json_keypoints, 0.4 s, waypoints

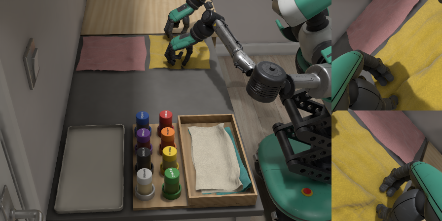R 623 -235 15, 4 0 -100, 98 19 4, 21, tips 15 32 123, 24 68 126, 6 67 125, -10 40 65, -21 39 59. L 632 -45 16, 4 -1 -100, -97 25 -4, 24, tips 15 -28 125, 23 -68 126, 6 -68 126, -10 -40 66, -21 -39 59. Base. Camera 775 1293 863, -6 -78 -63, -100 6 1
{"right": {"points": [618.4, -234.9, 134.7, 602.9, -238.5, 14.0, 643.2, -230.8, 15.6], "thumb": [15.3, 31.6, 123.3], "index": [24.0, 68.1, 125.7], "middle": [6.4, 67.1, 125.0], "ring": [-9.8, 39.9, 64.9], "little": [-21.5, 38.7, 59.3]}, "left": {"points": [626.8, -44.1, 135.9, 610.5, -39.3, 15.1, 653.3, -50.3, 16.9], "thumb": [15.2, -28.5, 124.7], "index": [23.3, -67.8, 125.7], "middle": [6.2, -67.6, 125.7], "ring": [-9.6, -39.6, 66.0], "little": [-21.5, -38.9, 59.4]}, "base": [0.0, 0.0, 0.000]}

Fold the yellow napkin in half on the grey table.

{"right": {"points": [620.4, -235.2, 134.2, 597.3, -239.7, 13.5, 649.7, -229.8, 14.9], "thumb": [14.2, 18.8, 125.3], "index": [24.0, 67.1, 125.7], "middle": [6.3, 67.3, 124.9], "ring": [-9.8, 39.8, 65.7], "little": [-21.4, 38.8, 59.8]}, "left": {"points": [629.1, -44.2, 135.2, 606.4, -38.1, 14.5, 658.2, -51.7, 16.0], "thumb": [14.2, -19.1, 125.4], "index": [23.5, -67.2, 125.2], "middle": [6.1, -66.8, 125.1], "ring": [-9.6, -39.7, 66.2], "little": [-21.2, -39.7, 59.0]}, "base": [-0.1, 0.3, 0.000]}
